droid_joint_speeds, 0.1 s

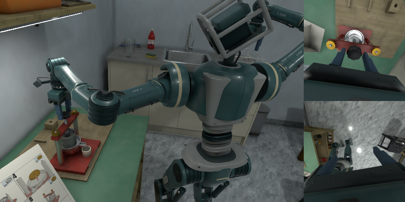R joints 7 134 28 108 -36 101 -147, 292 -297 1291, 0 0 -100, 0 -100 0, 110. L joints 86 127 -79 99 -86 97 -142, 137 642 1045, 0 0 -100, 91 -42 0, 53. Torso joints 425. Base. Camera -639 503 1533, 84 -26 -49, -25 -97 8

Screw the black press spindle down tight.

[0.00, 0.00, 0.00, 0.00, 0.00, 0.00, 0.00, 0.00, -0.03, -0.03, 0.10, -0.06, 0.02, 0.07, -0.02, 0.52, 0.000, 0.000, 0.000, 0.00]
